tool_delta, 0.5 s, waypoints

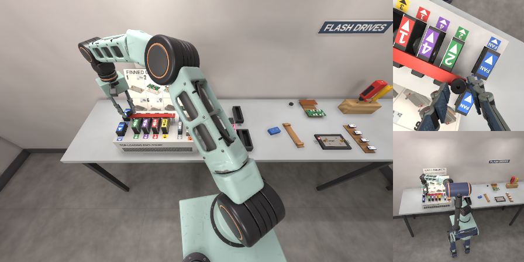R -339 491 499, 0 100 0, -76 0 -65, 37. Base. Head -9 53. Camera 688, 0 79 61, 100 0 0

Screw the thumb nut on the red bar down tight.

R500500500500500364500 B500500500
